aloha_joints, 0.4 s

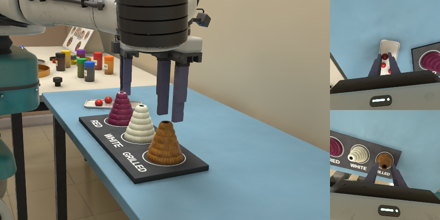R joints 80 78 -73 129 93 -98 52, 337 -322 116, 0 0 -100, -2 -100 0, 45. L joints 79 28 -81 93 80 -94 49, 477 107 51, 0 0 -100, -26 -97 0, 24. Torso joints 379. Camera -146 -954 361, 57 77 -29, 81 -58 5
[1.377, 0.486, -1.419, 1.630, 1.399, -1.640, 0.861, 0.19, 1.398, 1.355, -1.267, 2.249, 1.626, -1.702, 0.914, 0.35, 0.379]

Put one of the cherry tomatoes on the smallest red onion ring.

[1.438, 0.397, -1.374, 1.685, 1.460, -1.728, 1.003, 0.18, 1.393, 1.303, -1.290, 2.141, 1.589, -1.690, 0.940, 0.35, 0.380]
